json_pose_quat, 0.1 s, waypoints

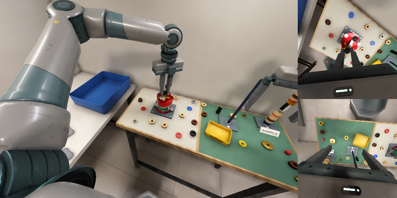R 586 -247 992, 0 0 -100, 0 100 0, 128. L 584 168 948, 0 0 -100, 71 -71 0, 23. Base. Camera 131 36 1319, 66 33 -68, 44 -90 0
{"right": {"position": [0.586, -0.247, 0.992], "rotation": [0.001, 0.000, -1.000, -0.001], "gripper": 0.128}, "left": {"position": [0.584, 0.168, 0.948], "rotation": [0.001, -0.924, -0.382, -0.001], "gripper": 0.023}, "base": [0.000, 0.000, 0.000]}

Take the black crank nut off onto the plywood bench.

{"right": {"position": [0.585, -0.247, 0.993], "rotation": [0.001, 0.000, -1.000, 0.001]}, "left": {"position": [0.584, 0.167, 0.951], "rotation": [0.000, -0.694, -0.720, 0.001], "gripper": 0.000}, "base": [0.000, -0.001, 0.000]}
